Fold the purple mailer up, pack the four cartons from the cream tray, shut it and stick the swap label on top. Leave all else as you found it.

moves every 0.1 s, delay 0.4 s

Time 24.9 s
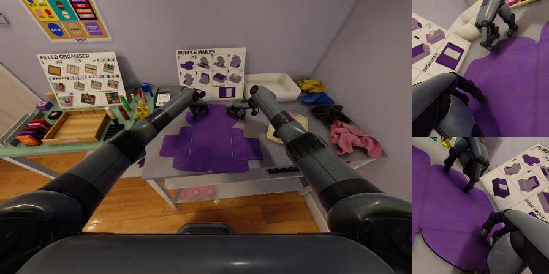C552 R548644406489599508422486561029t517515608i527577609m506544575r487540567e574583304 L495641402501600502426502433053t517502624i528409625m506456575r487460566e444583306 E500553

R499511502t499499500 Lt503496501i499508502
L497512500t503490502i499513503m500500498r500500499
L496512500t503483502i499519503m500500497r500500497
Lt503476502i498526503
R499510501t498499500 Lt503473501i498529502m500500497r500500497
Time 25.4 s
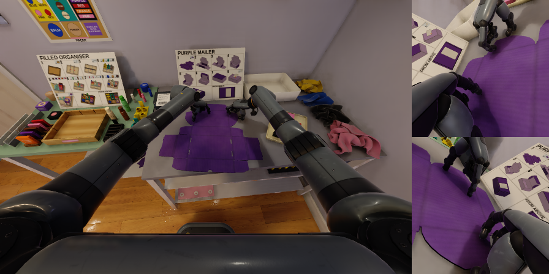C552 R548644406490599508422487561028t518516607i527577609m506544575r487540567e574582304 L496642402500600500425500433062t514505623i529397624m506456575r487460567e445582306 E500553

R499507501 L498514501t502478501i498523501m500500497r500500497
R499504502 Lt501489500i499512500m500500497r500500497
R497503503 L497516500t501499500i500505499m500500497r500500497
R494503503 Lt501502500i500500499m500500497r500500497
R492503503 Lt501505500i500497500m500500497
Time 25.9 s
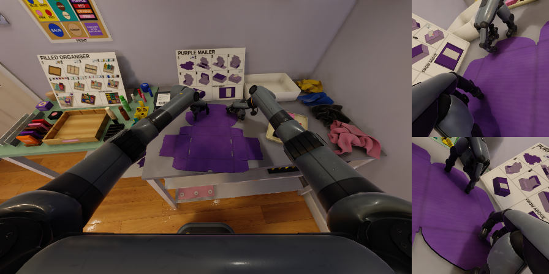C552 R548644406490599508422487561029t517515608i527577609m506544575r487540567e574583304 L495641403500600501426501433040t516491625i527413627m506456571r487460563e444583306 E500553

R491503503t501501500 Lt501506500i501495500m500500497r500499498
Rt502502500 Lt501507499i501494500m500499499r500498500
R493504503 Lt501508499i501492499m500500501r500499501
Rt504504499 Lt501509499m500500503r500500503
Li501492499m500500503r500501503
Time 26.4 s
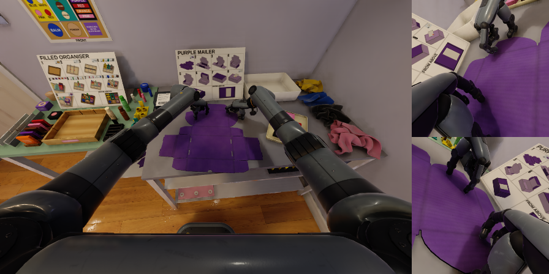C552 R546644406490599508422487561031t515513608i527577609m506544575r487540567e574583303 L495641402500600501426501433039t516491625i527416626m506456567r487460559e444582306 E500553

R495504502t504504499 Lt501504500m500500503r500501503
Rt504504499 Li501493500m500500503r500500503
R494499502t505504498 Lt501504500m500500503r500500502
R494494502501500502500t505504498 Lr500500502
R493489503501501503500t505505498 Lm500500502
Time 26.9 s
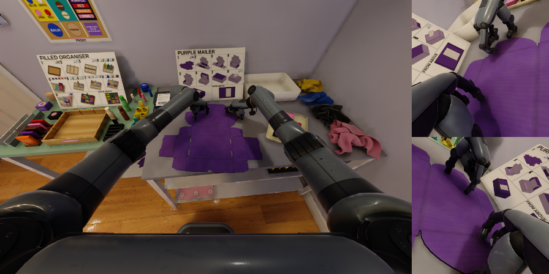C552 R546644406490599509422487561031t515513608i527577609m506544575r487540567e574583303 L495641402501600501426501433046t516497624i527413625m506456569r487459561e443583306 E500553

R491486503501501504500t505504498
R488485503502500504500 Lr500500501
R485486503502500504500
R484489503502500503500
R487493503501501503500
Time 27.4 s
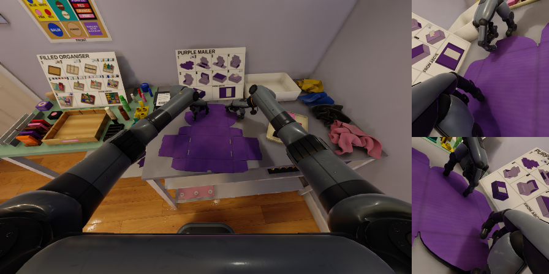C552 R546640406488599510422484561029t517515608i527577609m506544575r487540567e577585302 L495641402501600501426502433049t516500624i527413626m506456572r487459564e443583305 E500553

R492499502 Li501493499
R496503502500500501500t501500500
R498504502t500499500 L499515499
R499503502t499499500
Rt499498500
